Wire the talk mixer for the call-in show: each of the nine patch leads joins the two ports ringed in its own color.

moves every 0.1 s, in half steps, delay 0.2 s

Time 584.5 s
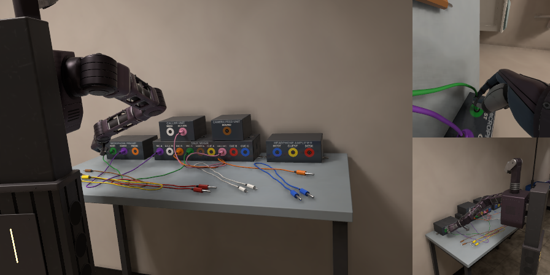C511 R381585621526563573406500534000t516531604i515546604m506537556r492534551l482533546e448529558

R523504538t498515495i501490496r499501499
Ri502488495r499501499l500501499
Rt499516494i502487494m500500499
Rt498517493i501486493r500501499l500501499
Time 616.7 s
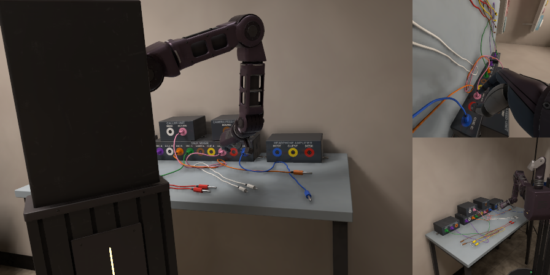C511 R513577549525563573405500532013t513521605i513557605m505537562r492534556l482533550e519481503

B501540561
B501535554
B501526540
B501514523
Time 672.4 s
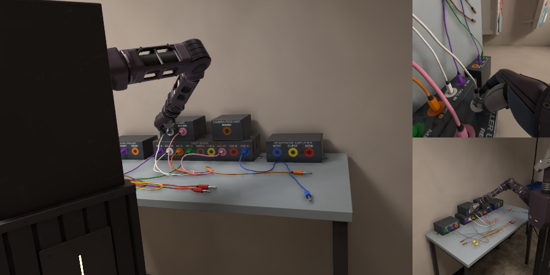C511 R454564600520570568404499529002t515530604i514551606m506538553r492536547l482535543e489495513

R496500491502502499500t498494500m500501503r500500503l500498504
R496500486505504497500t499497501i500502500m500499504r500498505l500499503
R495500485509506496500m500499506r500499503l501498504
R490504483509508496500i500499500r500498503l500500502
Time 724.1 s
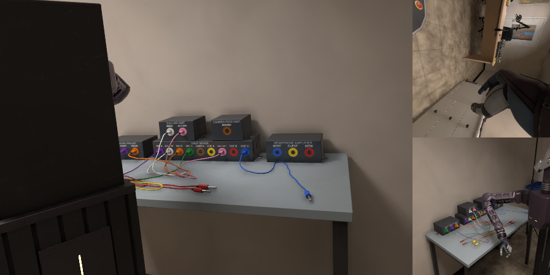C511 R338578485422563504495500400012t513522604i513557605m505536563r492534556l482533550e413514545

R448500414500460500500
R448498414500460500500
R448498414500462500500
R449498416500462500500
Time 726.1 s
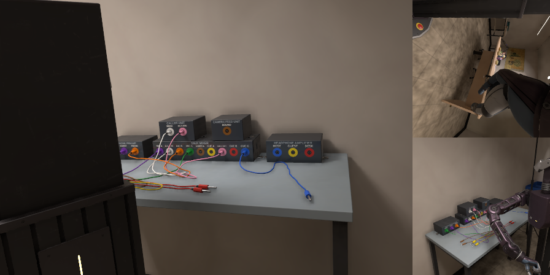C511 R312578441438563453560500420012t513522604i513557605m505536563r492534556l482533550e367517517

hold
B501500498
B504499492
B508497482
B512496472
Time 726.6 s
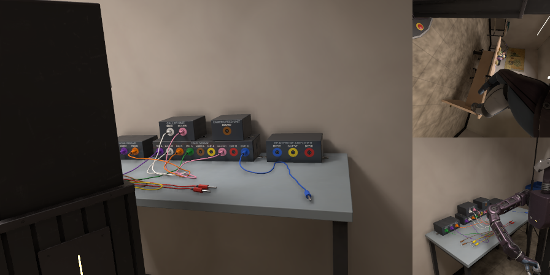C511 R312578441438563454560500420012t513522604i513557605m505536563r492534556l482533550e367517518

B517495463
B521494455
B524492448
B527491441
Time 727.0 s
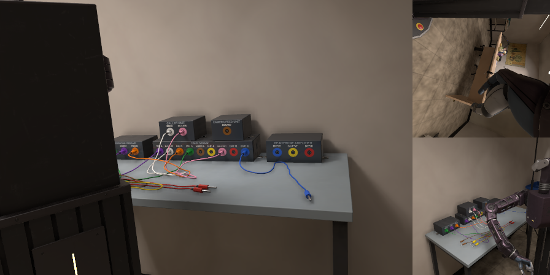C511 R311578455434563459552500415012t513522604i513557605m505536563r492534556l482533550e374517528

B529490435
B532489428
B533489424
B535488421
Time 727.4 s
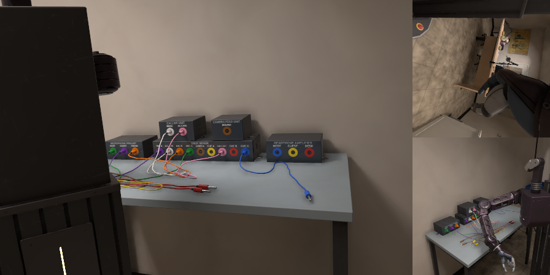C511 R313578484427563472536500407012t513522604i513557605m505536563r492534556l482533550e389517545

B536487419
B537487419
B537487418
B536488419
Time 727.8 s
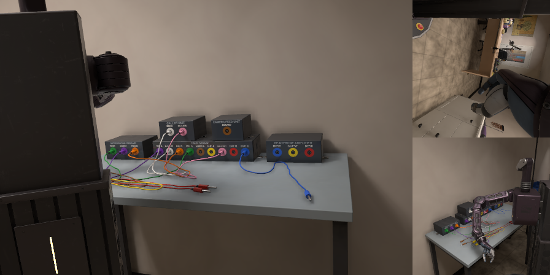C511 R324579520423563490513500401012t513522604i513557605m505536563r492534556l482533550e412517561

B534488422
B533488425
B532489429
B529490435
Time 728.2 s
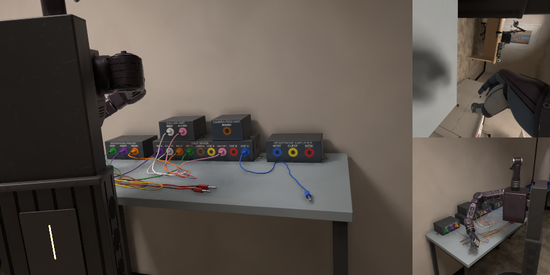C511 R342579552423563509489500401012t513522604i513557605m505536563r492534556l482533550e438517571

B526492442
B523493449
B520494456
B516495465
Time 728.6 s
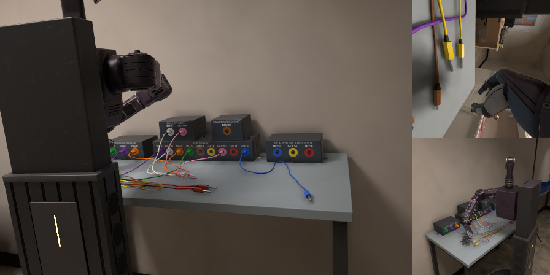C511 R362578574426563523470500405012t513522604i513557605m505536563r492534556l482533550e459517575

B512496474
B507498483
B503499493
hold
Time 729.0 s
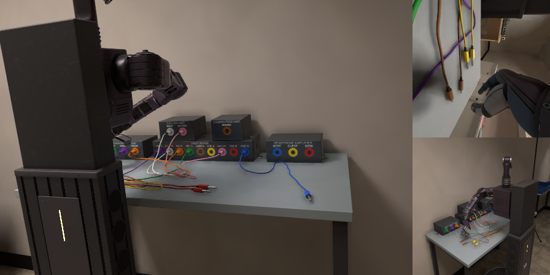C511 R375578584428563530461500408012t513522604i513557605m505536563r492534556l482533550e469517575

hold
hold
hold
E506502
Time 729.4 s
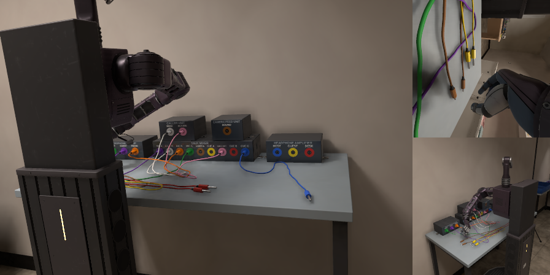C511 R375578584428563531461500408012t513522604i513557605m505536563r492534556l482533550e469517575

E527508
E560518
E594527
E619535
E628537
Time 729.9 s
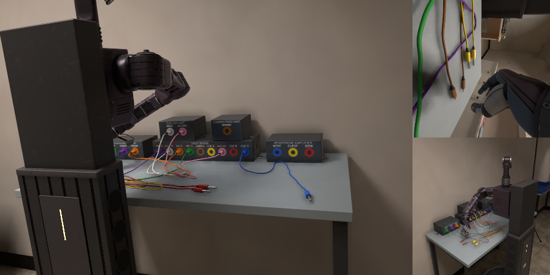C511 R375578584428563531461500408012t513522604i513557605m505536563r492534556l482533550e469517575

E622536
E599529
E565519
hold
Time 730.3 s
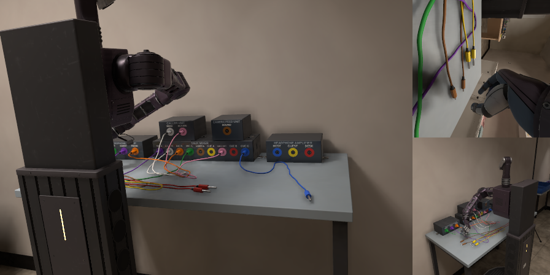C511 R375578584428563531461500408012t513522604i513557605m505536563r492534556l482533550e469517575

hold
hold
hold
hold
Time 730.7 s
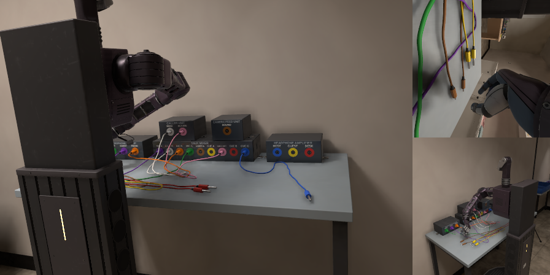C511 R375578584428563531461500408012t513522604i513557605m505536563r492534556l482533550e469517575

hold
R497508500
R497518500
R494534499e494540492
R494546502500502500500e495554486
R492552503e492558483
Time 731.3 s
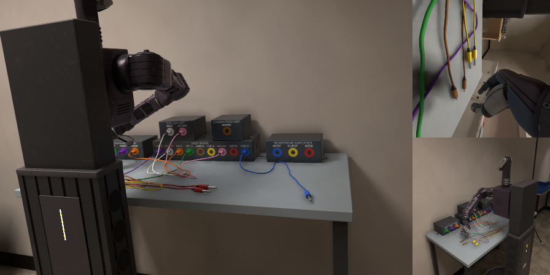C511 R375581584428563531461500408012t513522604i513557605m505536563r492534556l482533550e468521574

R494550502502502499500e491552484
R494540499e492542486
R497528500e496532488
R499518498e496524491
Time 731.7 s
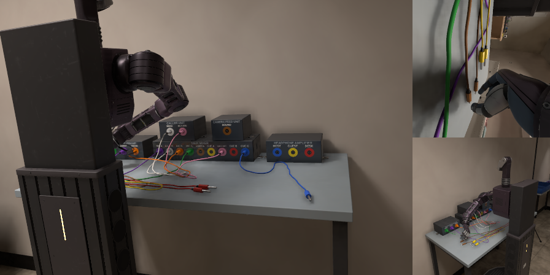C511 R373591585429563531460500409012t513522604i513557605m505536563r492534556l482533550e466532571

R500512500e500516493
hold
hold
hold
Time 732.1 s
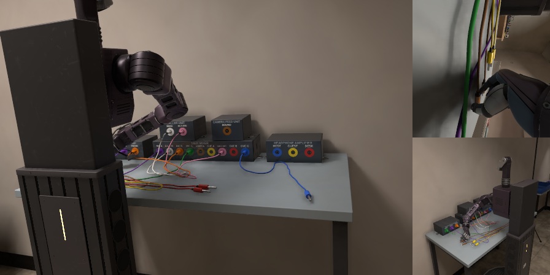C511 R373594585429563532460500409012t512522604i513557605m505536563r492534556l482533550e466535569

Rt500505500i500496500
hold
Rt501505500
Rt501504500i501495500
Rt501504500i501495500
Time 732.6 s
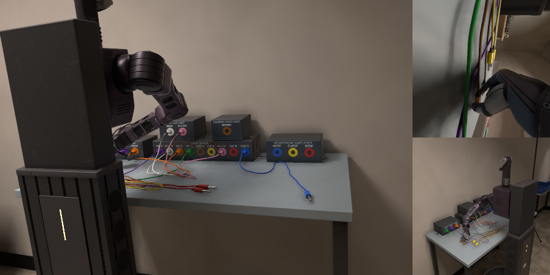C511 R373594585429563532460500409008t512526604i512556605m505536563r492534556l482533550e466535569

Rt501504500i501494500
Rt500504500i501493500
Rt500504499i501492498r500500499
Rt501512496i502485495m500500498r500500498l500500498
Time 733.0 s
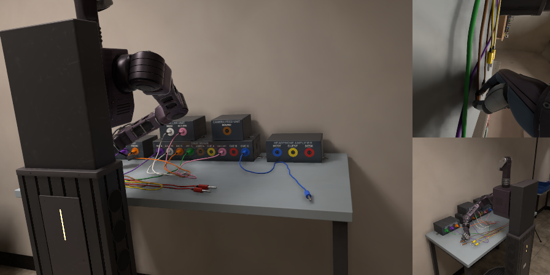C511 R373594585429563532460500409003t512529604i513554606m505536563r492534556l482533550e466535569

Rt502518493i504479491m500500497r500500497l501500498
R498502501t502518493l501500498
R501498502i504479492m500500497r500500498l501500498
R501486502m500500497r500500498e506498501
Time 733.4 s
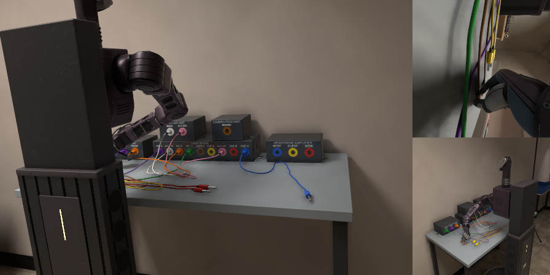C511 R373594585429563532460500409000t513532604i513551606m505537560r492534554l482533549e466535570

R500468500t502515494i503483493r500500498l500500498e514490502
R499460498t502509497i502489496m500500497r500500498l500500498e514484505
R499466498t501507498i501492497r500500498e511486504
R497478500m500500497r500500498l500500498e506496501
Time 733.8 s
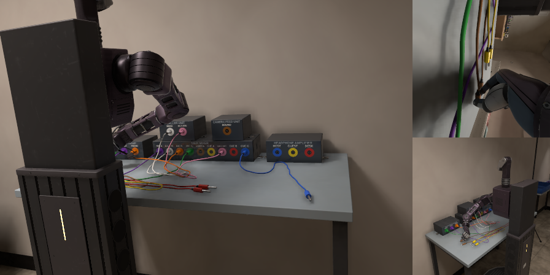C511 R373590585429563532459500409000t512531604i513550606m505537557r492534551l483533546e468533570

R499490498t501509497i501491497r500501498l500501498e503498500
Rm500501498
hold
hold
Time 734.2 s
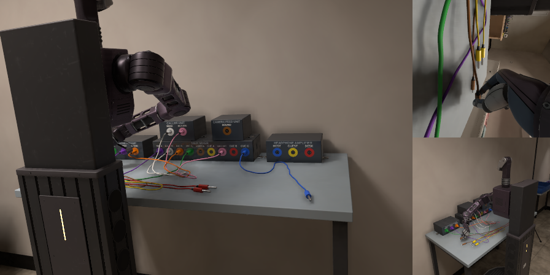C511 R373586585429563532459500409000t513531604i513550606m506537554r492534549l482533544e469532570

R504486499500506500500r499501499l500501499e513496500
R512470499500510500500e527486499
R522444499500518500500
R530422497500526500500
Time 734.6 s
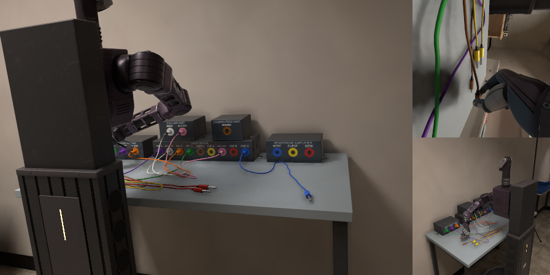C511 R374583585430563534456500410001t513531604i513550606m506538553r491535548l482535543e472531570

R538408494500532500500
R542408493498534501500
R555426493498534501500t501510497i501490497r500501499
R571448494500534500500t501509497i501491497
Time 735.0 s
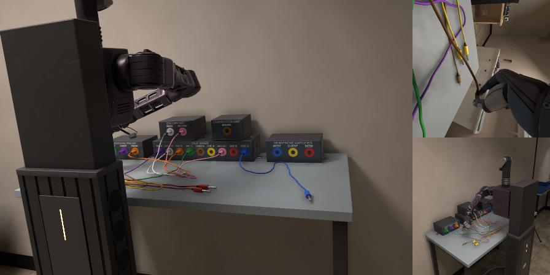C511 R382566585439563548438500421001t513531604i513550606m506538553r491535548l482535543e481509573

R588474493500534500500t502511496i502489496m500500499
R598490493500534500500t501513495i502487495
R604500494500534500500t502515494i503485494
R605500495500534500500t502517494i503484494
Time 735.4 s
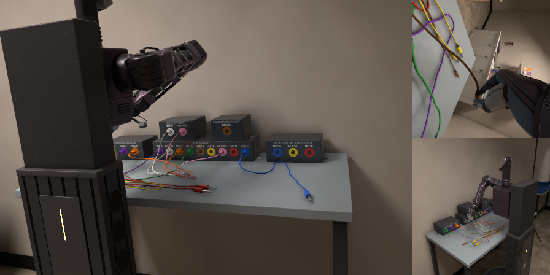C511 R400559584452563561421500439000t513531604i513550605m506538553r491536547l482535543e490489568

R605500495500534500500t502518493i503482493
R605500495500534500500t502519492i503481492
R603500497502534499500e586506424
R603500497502534499500e592518409
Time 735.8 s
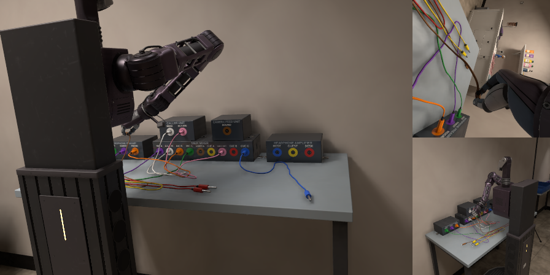C511 R423559583468563571408499460000t513532604i513550606m506538553r491536547l482535543e506485557

R604502494500534500500e586526399
R604502494500534500500t503512496i500486495e577526390
R602500495499534498500t503507498i498490497e564526386
R602500498499534498500t504507498e551530383
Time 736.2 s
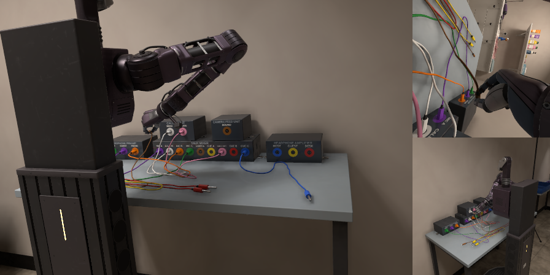C511 R445559582486562577401499483000t512532604i516551606m506538553r491536547l482535543e523490536

R597506499500536500500i500490497e541534388
R592518498502536499500t502509497i501491497e529538403
R577542499502534499500e519560423
R563564500500534500500t500508497m500500501
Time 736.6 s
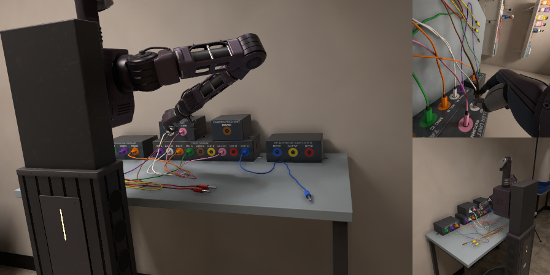C511 R467561582506562578400499508001t515531604i513551606m506538552r491536547l482535543e532497514

R551582501499534498500e501588459
R542584503499530498500e495582474
R532576506500522500500t500511496i502489496e493562490
R520560510502514499500t500513495i502487495e494542505
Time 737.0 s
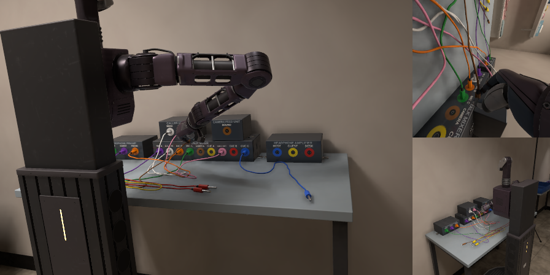C511 R479576582524563574405500530001t514531604i513551606m506538553r491536547l482535543e533513505

R510540510502508499500t500515495i502485495e496524511
R503522508t500509497i502491497m500500499e496514508
R499508506e500504503
R497502502t500508497e498504501
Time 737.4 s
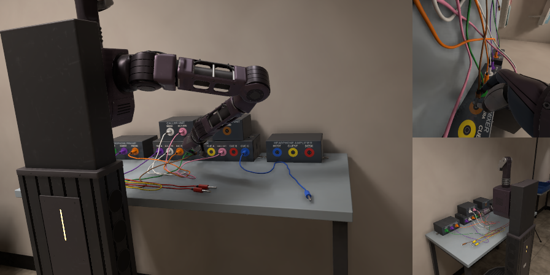C511 R482585583529562573407500537000t514532604i513551606m506538553r491536547l482535543e532519507

Ri501490497
hold
hold
hold
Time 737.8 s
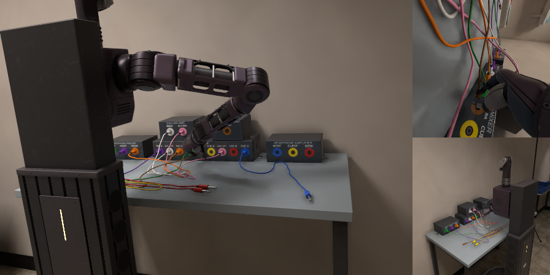C511 R482586584529562573407500537000t514531604i513551606m506538552r491536547l482535543e532519507

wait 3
R498498501500494500500
R500498500502490499500
R500498500504486499500
R502500499504486499500
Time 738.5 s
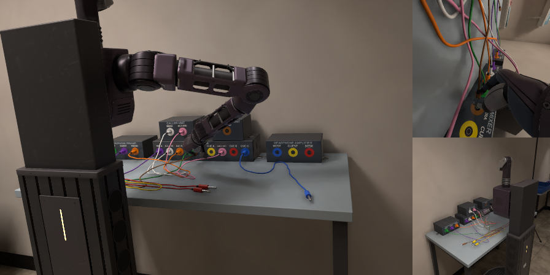C511 R482586584526561575405500533000t514531604i513551606m506538552r491536547l482535543e532519506

hold
hold
hold
hold
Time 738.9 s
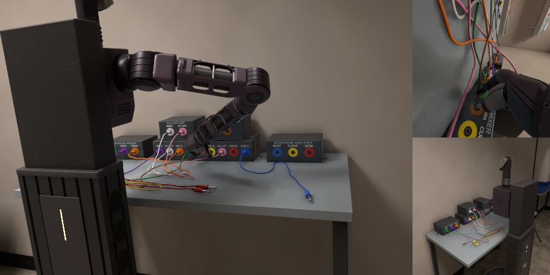C511 R483586584522560577404499528000t514531604i513551606m506538552r491536547l482535543e532519504

hold
R498498504499498498500t499509497
R500498507
R502498509500498500500
R503498510
R502500509
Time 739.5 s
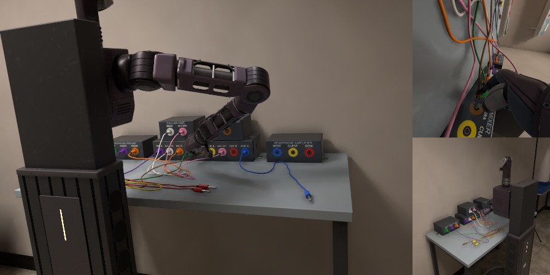C511 R483585585521560577404500527000t513531604i513551606m506538552r491536547l482535543e532519505

R502500509
hold
hold
hold
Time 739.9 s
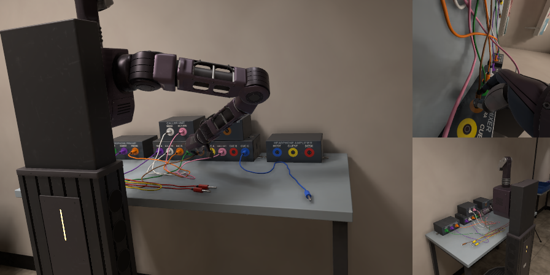C511 R484586586521560577404500526000t513532604i513551606m506538552r491536547l482535543e532519506

hold
hold
R498500504t500511496i502488496
R500500507
R502500509t501511496
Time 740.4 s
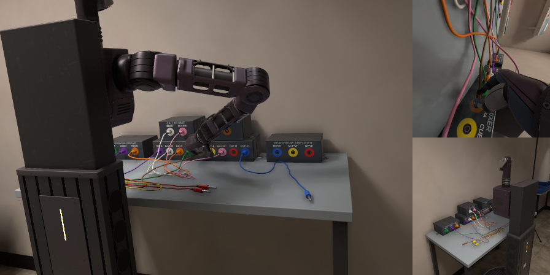C511 R484586586521560577404500526000t513532604i513551606m506538552r491536547l482535543e532519506

R502498509t501513495i503485495
R502500509t501516494i503483494
R500500507t500518493i503480492
Rt501520491i503478490
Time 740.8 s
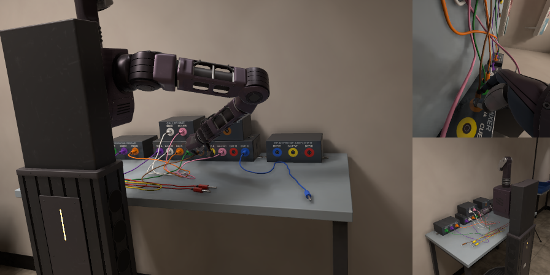C511 R484585587521560577404500526000t514532604i514551606m506538552r491536547l482535543e532519506

Rt502522490i504476489
Rt502523489i504475488
hold
hold
